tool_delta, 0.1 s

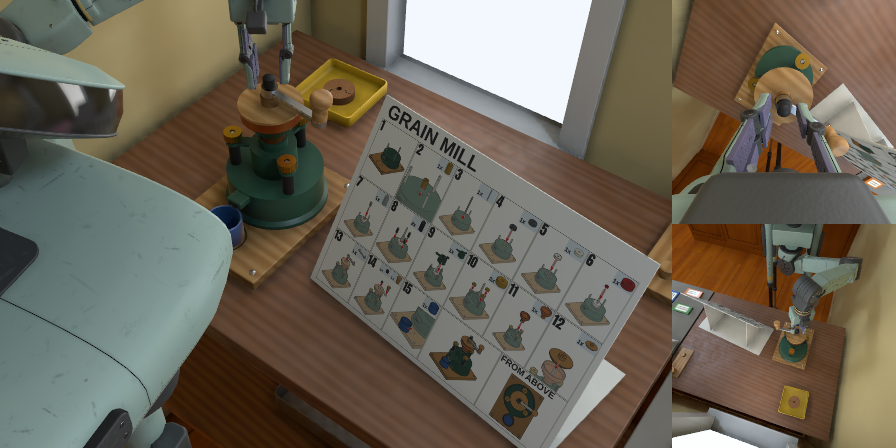R -99 744 996, 0 100 0, 100 0 -5, 32. Base. Camera 1004, 0 73 68, 100 1 0

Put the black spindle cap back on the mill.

R497499476 B500500500
